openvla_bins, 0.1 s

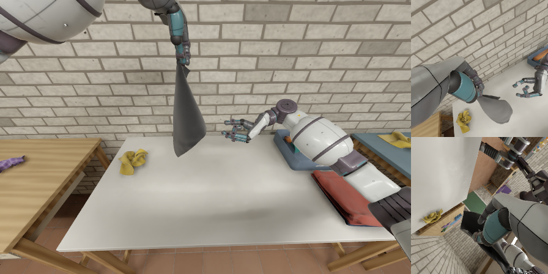R 96 -40 645, -96 -18 23, -27 85 -46, 15, tips 22 33 154, 23 83 155, 9 54 93. L -69 -235 448, 14 78 61, -8 62 -78, 0, tips 22 -57 149, 30 -68 153, 6 -67 153. Base. Head 0 38. Camera 1502, 0 -79 -62

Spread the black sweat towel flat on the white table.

122 128 129 117 124 129 33 128 128 128 128 128 128 128 128 128 128 128 128 128 128 128 0 128 128 128 128 128 128 128 128 128 128 128 128 128 128
